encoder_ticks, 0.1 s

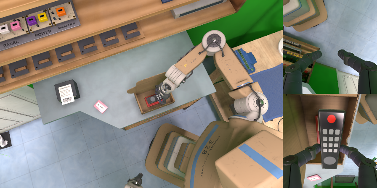R joints 99 43 -115 115 -60 -7 25, 376 -250 998, 14 14 -98, -69 72 0, 34, tips 0 -25 145, 0 26 146. L joints 100 31 -113 121 -70 -2 67, 317 225 1001, 0 0 -100, 35 94 0, 32, tips 0 24 146, 0 -24 146. Torso joints 631. Base. Camera 374 32 2087, 9 -23 -97, -92 -40 1
3172,2542,745,3359,1364,1967,2336,34,0,-25,145,0,26,146,3185,2406,757,3422,1251,2023,2811,32,0,24,146,0,-24,146,631,0,0,2048

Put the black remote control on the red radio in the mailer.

3159,2511,727,3321,1393,1962,2330,20,0,-14,142,0,8,141,3183,2407,757,3423,1251,2022,2811,32,0,25,146,0,-25,146,632,0,0,2048
